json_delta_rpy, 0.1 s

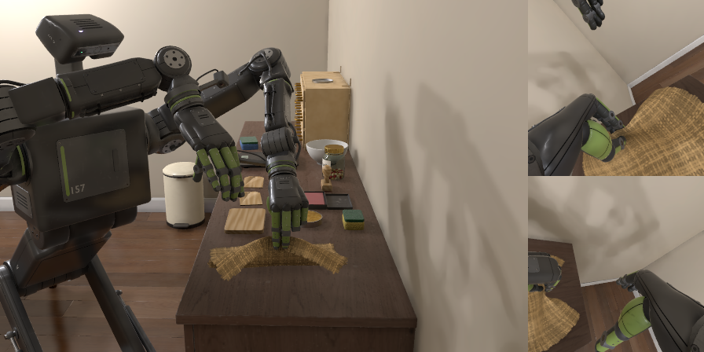R 491 48 1047, 0 0 -100, 100 0 0, 96, tips 15 -12 123, 21 106 124, 4 106 125, -13 107 122, -28 104 102. L 509 190 890, 17 -12 -98, -78 59 -21, 0, tips 15 -29 123, 23 -45 124, 6 -44 124, -10 -42 57, -22 -42 51. Camera 1220 -502 1358, -70 64 -31, 68 74 -1

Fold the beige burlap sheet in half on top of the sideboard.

{"left": {"position": {"x": -10.7, "y": 7.8, "z": 6.4}, "rotation": {"roll": -2.0, "pitch": -2.2, "yaw": 0.1}}}
